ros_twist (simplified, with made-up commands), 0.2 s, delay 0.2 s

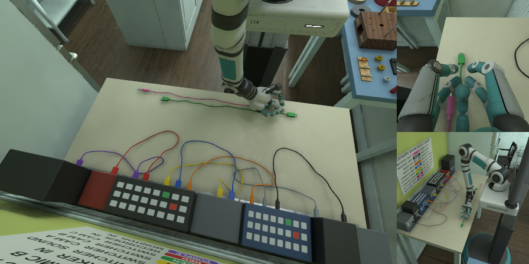R 296 116 42, -1 81 -58, 59 -46 -66, 25, tips 0 -28 146, 27 -9 147, 8 10 146, 12 -17 93, -12 -4 147. Base. Camera 762 -85 735, -39 -15 -91, -21 97 -7

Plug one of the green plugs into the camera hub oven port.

twist: {linear: {x: -0.008, y: 0.102, z: -0.038}, angular: {x: -0.24, y: 0.00, z: 0.00}}
gripper: {position: 0.025}
thumb: {thumb_x: 0.000, thumb_y: 0.000, thumb_z: 0.000}
index: {index_x: 0.000, index_y: 0.000, index_z: 0.000}
middle: {middle_x: 0.000, middle_y: 0.000, middle_z: 0.000}
ring: {ring_x: 0.000, ring_y: 0.000, ring_z: 0.000}
little: {little_x: 0.000, little_y: 0.000, little_z: 0.000}
cmd_vel: {linear: {x: 0.000, y: 0.000}, angular: {z: 0.00}}
